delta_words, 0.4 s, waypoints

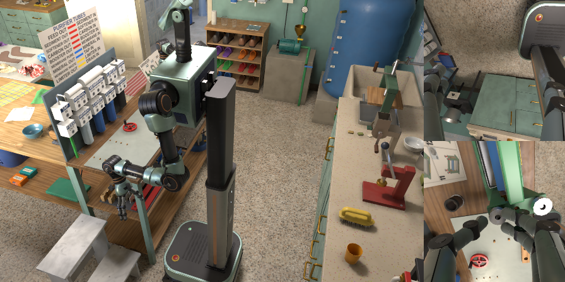R -314 1057 2016, 0 100 1, 90 0 -43, 18, tips 0 -18 146, 12 17 147, -12 16 146. L -384 1216 1033, 29 92 -28, 38 16 91, 126, tips 0 75 145, 12 -74 147, -12 -74 147. Base. Camera 1293, -1 62 78, 100 1 0

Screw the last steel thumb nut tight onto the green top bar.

R right 3 up 1 near 4 ccw 52 tipright 1 open 11t500497500i500511503m500503500 L near 1 tipaway 0 B500500500
